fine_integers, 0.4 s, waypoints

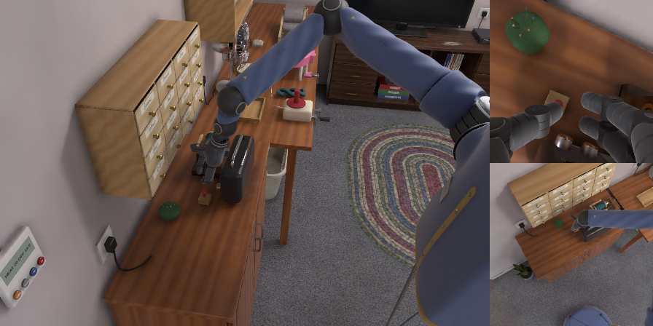R 905 -223 127, 36 -5 -93, 41 -89 20, 20, tips 0 -22 176, 15 21 178, -15 20 178. Camera 423 762 1074, 24 -73 -63, -95 -32 0
90538,-22292,12702,28905,6750,5211,1980,0,-2185,17617,1517,2056,17837,-1517,2033,17808

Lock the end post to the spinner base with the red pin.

89890,-20471,8866,28903,7061,2342,1947,0,-2208,17623,1517,2068,17866,-1517,2011,17770
